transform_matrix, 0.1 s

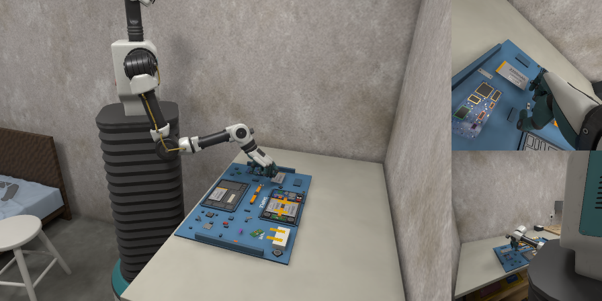R 484 -303 36, -1 1 -100, 87 -49 -1, 31, tips 16 16 107, 16 78 108, 6 44 74, -10 40 66, -22 39 59. Base. Camera 129 -1439 682, 15 90 -40, 99 -17 0
matrix: 0.494 0.869 -0.006 0.484 0.869 -0.494 0.008 -0.303 0.004 -0.009 -1.000 0.036; gripper: 0.031; thumb: 0.016 0.016 0.107; index: 0.016 0.078 0.108; middle: 0.006 0.044 0.074; ring: -0.010 0.040 0.066; little: -0.022 0.039 0.059
base: 0.000 0.000 0.000

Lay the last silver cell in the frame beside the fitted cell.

matrix: 0.501 0.865 0.003 0.534 0.865 -0.501 -0.001 -0.287 0.001 0.003 -1.000 0.035; thumb: 0.016 0.015 0.107; little: -0.021 0.039 0.059
